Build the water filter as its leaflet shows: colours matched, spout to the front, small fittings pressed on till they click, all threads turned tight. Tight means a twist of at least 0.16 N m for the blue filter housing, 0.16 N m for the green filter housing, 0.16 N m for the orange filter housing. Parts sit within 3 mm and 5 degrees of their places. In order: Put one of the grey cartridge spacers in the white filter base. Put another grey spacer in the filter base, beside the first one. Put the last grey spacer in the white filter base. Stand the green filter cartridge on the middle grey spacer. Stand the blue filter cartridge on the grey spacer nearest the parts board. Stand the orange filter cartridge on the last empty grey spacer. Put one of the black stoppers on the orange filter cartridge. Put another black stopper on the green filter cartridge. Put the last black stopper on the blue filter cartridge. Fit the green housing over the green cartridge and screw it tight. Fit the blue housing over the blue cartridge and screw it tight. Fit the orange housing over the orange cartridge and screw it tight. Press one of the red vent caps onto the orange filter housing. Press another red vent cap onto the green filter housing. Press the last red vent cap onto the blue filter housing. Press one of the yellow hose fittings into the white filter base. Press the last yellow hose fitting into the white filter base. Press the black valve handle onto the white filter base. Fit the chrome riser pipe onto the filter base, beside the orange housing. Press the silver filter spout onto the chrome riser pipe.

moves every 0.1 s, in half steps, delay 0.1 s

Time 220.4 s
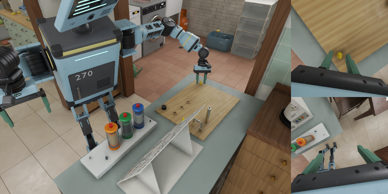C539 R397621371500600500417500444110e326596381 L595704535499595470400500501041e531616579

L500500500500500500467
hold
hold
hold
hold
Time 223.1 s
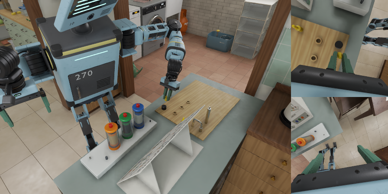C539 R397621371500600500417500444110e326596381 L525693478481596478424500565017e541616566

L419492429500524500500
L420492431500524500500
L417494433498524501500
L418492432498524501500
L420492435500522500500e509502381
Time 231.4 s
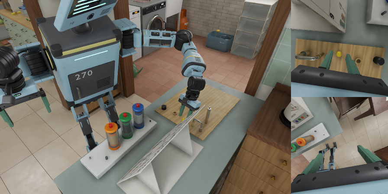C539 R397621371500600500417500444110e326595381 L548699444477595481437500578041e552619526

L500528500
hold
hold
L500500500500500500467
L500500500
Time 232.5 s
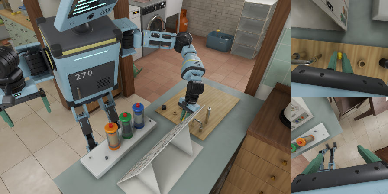C539 R397621371500600500417500444110e326595381 L548704444477596481437500577016e552621525

L451462495500506500500e501480502
L421476493500508500500e502484492
L405482491501510502500e501490487
L404484490501510502500e501494480
L406480489500510500500
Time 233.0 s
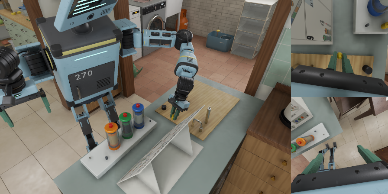C539 R397621371500600501417500444110e326596381 L531696442476596483442500581016e552618525

L403484493500510500500
L404482490500510500500
L410484491501510502500
L428488493501508502500
L449492496500506500500e498494475
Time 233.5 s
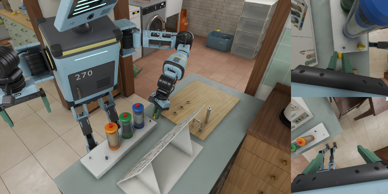C539 R397621371500600500417500444110e326596381 L506692440475596486449500586016e552617516

L474494498e498494487
Le499494496
L500502500
hold
L500502500
L500512500498500501500
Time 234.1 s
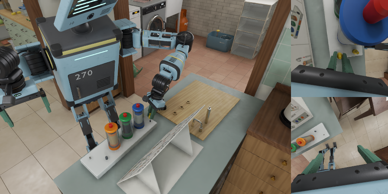C539 R397621371500600500417500444110e326595381 L501691439475596486451500587016e551616512

L501524502
L503532501
L500534500
L500534500
L500530500
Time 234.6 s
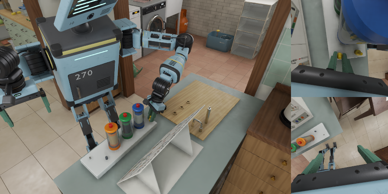C539 R397621371500600500417500444110e326595381 L501697439474596485451500587016e551619512

L501532502
L501540502
L501542502
hold
hold
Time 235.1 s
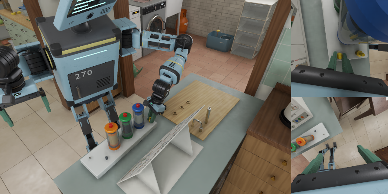C539 R397621371500600500417500444110e326595381 L501699439474595484451501587016e551620512

hold
L503520501
L502502499
L500500500
L502500499502500499513
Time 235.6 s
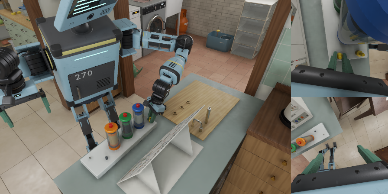C539 R397621370500600501417500444110e326596381 L501699439474595485451500587016e551620512

hold
hold
hold
L500496500e501490497
L501474502502500496500
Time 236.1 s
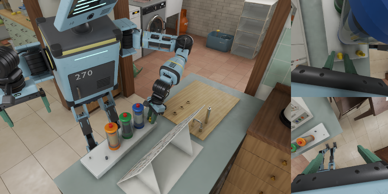C539 R397621371500600500417500444110e326595381 L501699439474595486451500587029e551620511

L501446502504500492500
L503418501507500486500
L504400502510500483523e498442487
L504392502510500483500e495434482
L504390502510500483500e492436481
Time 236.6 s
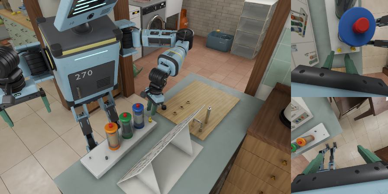C539 R397621371500600500417500444110e326595381 L502679440484598491451500587040e551610510

L502392503510500483500e489440481
L504392502510500483500e486436483
L504418502508500487500e487446487
L504442502506500491500e488462489
L502474503e494488492
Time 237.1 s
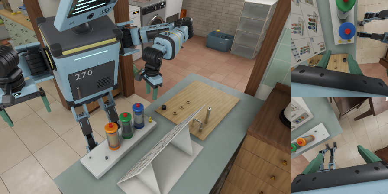C539 R397621371500600500417500444110e326595381 L503653441498600499451500587052e548594506

L502490499
L502502499500500500500
hold
hold
hold
hold
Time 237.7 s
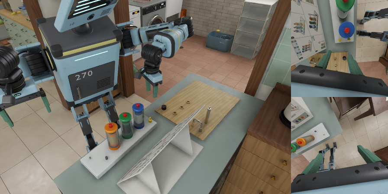C539 R397621371500600500417500444110e326596381 L503651441500600500451500587052e547592505

L500502500
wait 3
L500500500500502500500
L499498498500506500500
L497492499500514500500e501516494
L497486499500524500500e504532492
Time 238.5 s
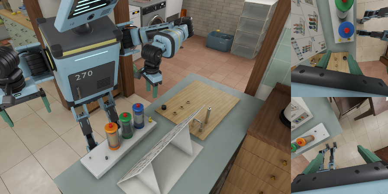C539 R397621371500600500417500444110e326596381 L503651441499600500454500589052e548592505

L500484500500528500500e506544491
L502488503502526499500e507544493
L504486502499522498500e503528498
L504492502500514500500e502518499
L503496501500506500500e501512497
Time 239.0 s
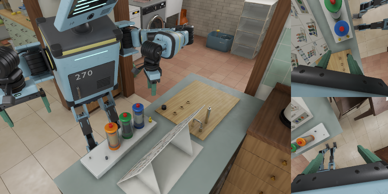C539 R397621371500600500417500444110e326595381 L503647441500600500475500597052e549601503

Le501506497
hold
hold
hold
hold
L508518516499500503500
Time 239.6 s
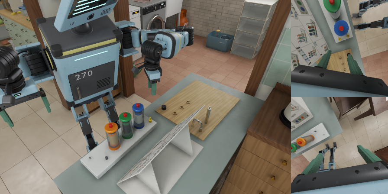C539 R397621371500600500417500444110e326596381 L503646441500600500476500597052e549603503

L520536533498500508500
L531550549498500511500
L535558559497500514500
L537564562496500515500
L537566562496500515500
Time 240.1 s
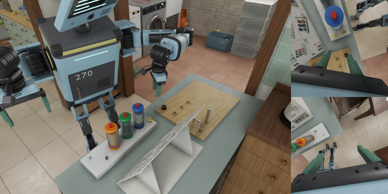C539 R397621371500600500417500444110e326596381 L510658452491600498476500597052e552610518

L536566560497500514500
L535568559497500514500
L534572554496500512500
L531576549496500512500
L524584539498500511500
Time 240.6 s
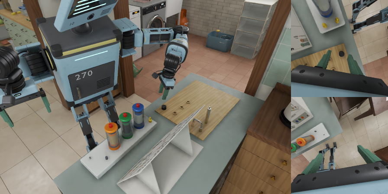C539 R397621371500600500417500444110e326596381 L520677467478597494476500597052e550617544

L518586531498500511500
L511570519
L506550508499500503500e500502500
L500526500
hold
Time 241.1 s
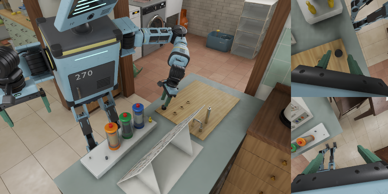C539 R397621371500600500417500444110e326596381 L523695473471596493476500597052e548620551

L498500501
hold
hold
L500500500
hold
L500498500
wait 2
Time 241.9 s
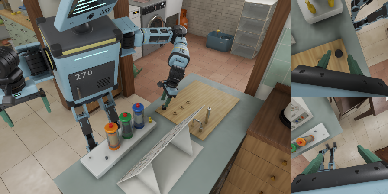C539 R397621371500600500417500444110e326595381 L523695473472596493476500597052e548620550

hold
L500522500498498501500
L500540500
L500544500
L501534497
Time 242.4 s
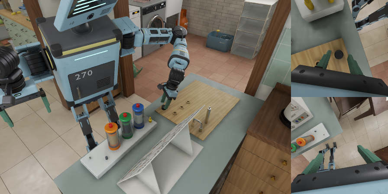C539 R397621371500600500417500444110e326595381 L523700473471595492475500597052e548621550

L500520500
L500506500
hold
L500500500500500500465
hold
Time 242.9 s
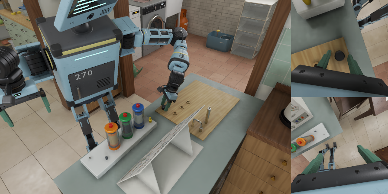C539 R397621371500600500417500444110e326595381 L523704473471595492475500597050e548622549

hold
hold
hold
hold
L500472500
L500442500
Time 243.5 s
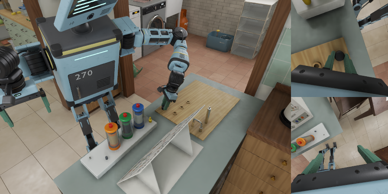C539 R397621371500600500417500444110e326595381 L523703473471595492475500597028e548622549

L500414500
L499398498
L496392493501496502500
L489394488501490502500
L475400473500484500500
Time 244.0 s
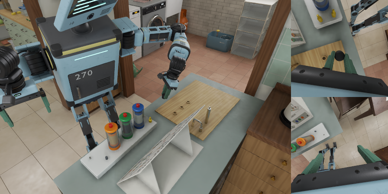C539 R397621371500600500417500444110e326595381 L522678472471595491473500596028e547617553

L462408461500482500500
L445424448501480502500e519482442
L438438436501478502500e522480425
L430452429500476500500
L426464427498474501500
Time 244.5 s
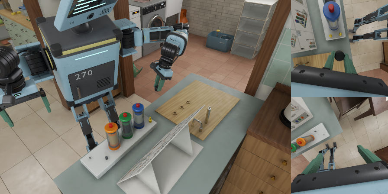C539 R397621371500600501417500444110e326595381 L510657459473596487456500590028e550612542

L425472425498474501500
L423480424498474501500e499482387
L421486423500474500500e490480381
L423490422500472500500e481482382
L423492422498472501500e472484386
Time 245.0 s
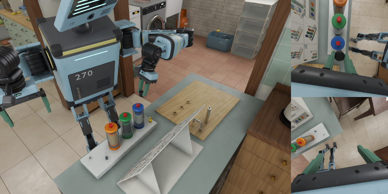C539 R397621371500600500417500444110e326596381 L489651439477596481436500577028e551608512

L421494423498474501500e463484388
L421494423498474501500e454482391
L423498424500474500500e447484396
L424500423500474500500e439486402
L423506424500474500500e432492406
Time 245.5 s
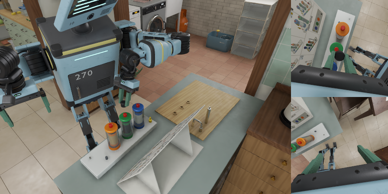C539 R397621371500600500417500444110e326595381 L468650419483596476419500559028e540603482

L423510424498474501500e428494414
L423518424498474501500e422498420
L425524425498474501500
L429532427498474501500
L433548432500474500500
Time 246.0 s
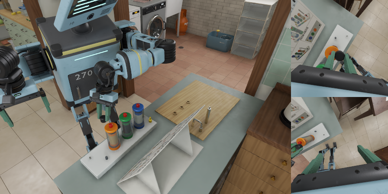C539 R397621371500600500417500444110e326595381 L447654399488596473407499537028e520602459

L438558436500476500500
L445572443498478501500e424534459
L456586452498480501500
L469596465499482498500
L480600477500484500500
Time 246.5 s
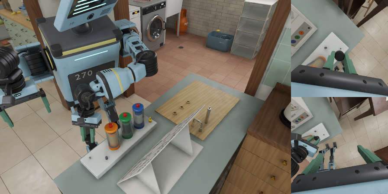C539 R397621371500600500417500444110e326596381 L432673384494596471401499517028e499611446

L489584488498490501500
L497560495498494501500e487530499
L500530500
L503510501
hold
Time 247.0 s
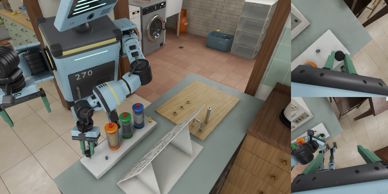C539 R397621371500600500417500444110e326595381 L429689381496595470400499510028e492621444

hold
L499514503502500499500
L498528504
L497538502501500497500
L500540500
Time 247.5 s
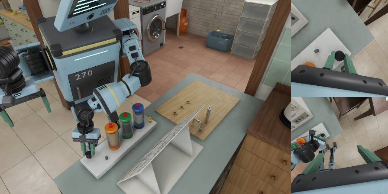C539 R397621371500600500417500444110e326595381 L429693381497596471400500510028e491623444

L500536500
L501532502
L501534502
L501542502
L501544502
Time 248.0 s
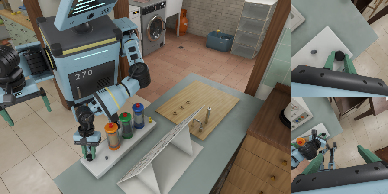C539 R397621371500600500417500444110e326595381 L429697381497595469400500510029e490627444

hold
hold
hold
L501518502e493500497
L501500502
L501498502
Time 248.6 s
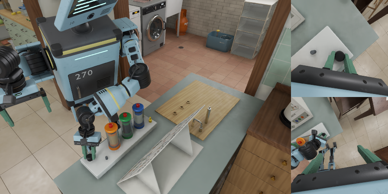C539 R397621371500600500417500444110e326596381 L429698381497595469400500510029e490627444

L501500502504500499513
hold
L500500500
hold
L500496500
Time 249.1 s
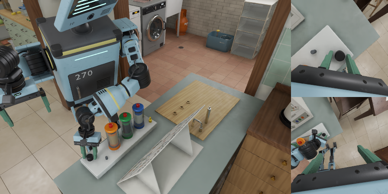C539 R397621371500600500417500444110e326596381 L429698381497596471400500510042e490626444

L501472502
L504442502
L511416505502500499500
L520400508e527440504
L532394512504500499500e536434510
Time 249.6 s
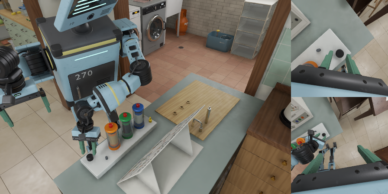C539 R397621371500600500417500444110e326596381 L430687382498596472400500510042e492621444

L543398517e543440514
L556410523506500501500e553450522
L568418526506500501500
L582430532504500499500
L589446536506500498500
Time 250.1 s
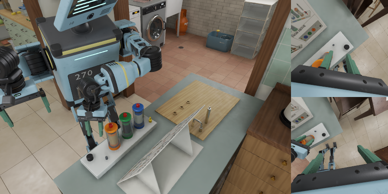C539 R397621371500600500417500444110e326595381 L443661387497597475401500510042e505605449

L596458539507500500500
L600470541507500500500e574482556
L604482541506500498500
L606488542506500498500
L606496542507500500500
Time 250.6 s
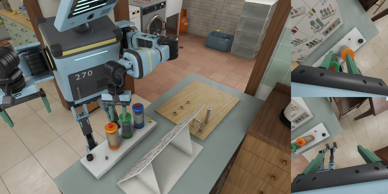C539 R397621371500600501417500444110e326596381 L469650397498598480401500510042e525600463

L606504542507498500500
L606508542506498498500e551506569
L604512543506500498500e547506570
L604514543506500498500e541508569
L606518542507500500500e536514568
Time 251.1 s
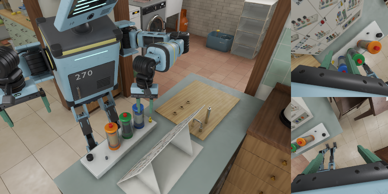C539 R397621371500600500417500444110e326595381 L497650409499599485401500510042e540602482

L604516541504500499500e530512566
L604520541506500498500e525512563
L604522541506500498500e522514558
L604520541506500498500e518512555
L604520543506500498500e515510550
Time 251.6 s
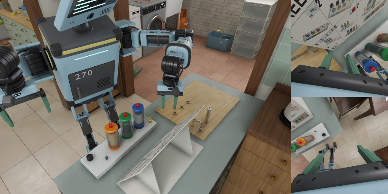C539 R397621371500600500417500444110e326595381 L525655420499599490401500510042e548606499

L603516542506500498500e511508545
L604520543506500498500e508510538
L604520541504500499500e506508534
L604518541504500499500
L603520542506500498500
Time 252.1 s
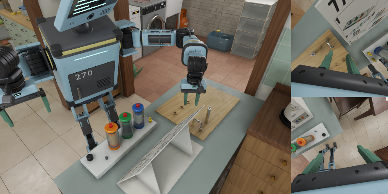C539 R397621371500600500417500444110e326595381 L554660431499600495401500510042e551608511

L603522542506498498500
L596526539506498498500
L569534528504500499500
L538536513
L513524505
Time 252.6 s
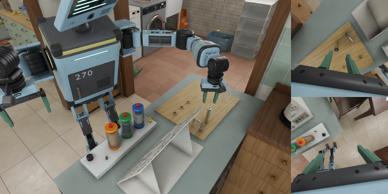C539 R397621371500600500417500444110e326595381 L579667441499600499400499510042e552612514

L503508501
hold
hold
L499526498e499502498
L499552498
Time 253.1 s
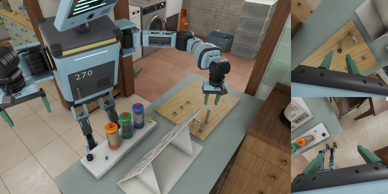C539 R397621371500600500417500444110e326595381 L580671441500600499400500510042e552613514

L500560500
L500554500
L500540500
L498528501
L500514500
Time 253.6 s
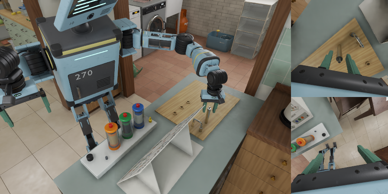C539 R397621371500600500417500444110e326595381 L580684441500600500400500510042e551618512

hold
L500500500
L500500500500500500466
hold
hold
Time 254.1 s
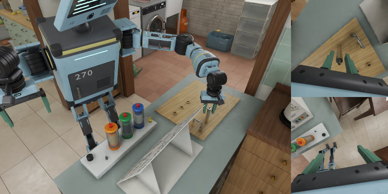C539 R397621371500600500417500444110e326595381 L580685441500600500400500510027e551618512

hold
hold
hold
L500474500
L500444500
L500414500
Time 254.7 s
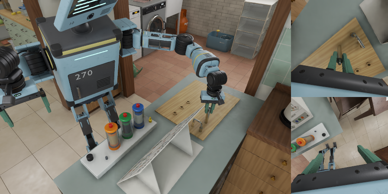C539 R397621371500600501417500444110e326595381 L580684441500600500400500510017e551618513

L498400501e502456503
L493392497
L486396493
L464404483
L446416474
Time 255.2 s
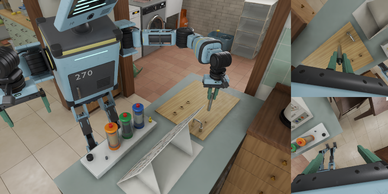C539 R397621371500600500417500444110e326595381 L579658441500600499400500510017e552608514

L426438465e494470480
L414456459e492472474
L406476457
L405490455
L402502455
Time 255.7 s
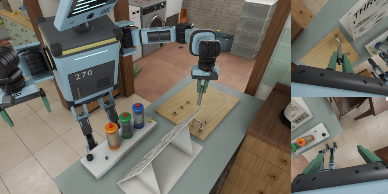C539 R397621371500600500417500444110e326595381 L559642432500600500401500510017e550601508

L401506453
L402512455e485496450
L404516454e483494449
L405518455
L402518455
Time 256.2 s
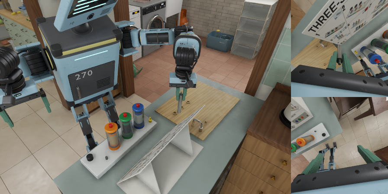C539 R397621371500600501417500444110e326596381 L533645420500600500400500510017e546600495

L402518455
L405520455e465502434
L405518455e461498435
L405518455500500500500e455500434
L404518454e451504434
